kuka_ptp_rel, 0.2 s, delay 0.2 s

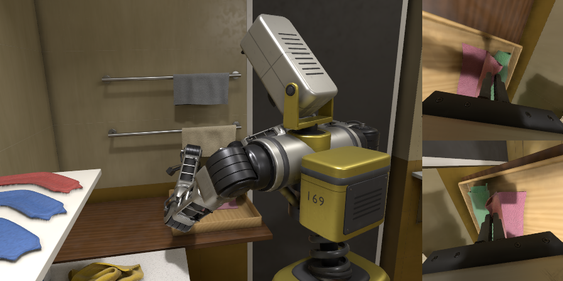R joints 91 21 -107 94 57 -75 10, 542 -85 97, 50 -14 -85, -80 28 -52, 5. L joints 47 7 -35 81 21 -86 -74, 606 71 101, 52 -13 -85, 80 -28 53, 8. Torso joints 432. Base. Camera -470 558 571, 85 -47 -23, -49 -87 -3

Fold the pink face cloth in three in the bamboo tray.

R: PTP_REL {A1 -0.80, A2 -0.15, A3 -0.35, A4 0.35, A5 -0.96, A6 0.08, A7 0.95}
R: GRIP(6.2)
L: PTP_REL {A1 -1.10, A2 0.39, A3 -0.22, A4 0.57, A5 -0.27, A6 0.65, A7 0.19}
L: GRIP(4.5)
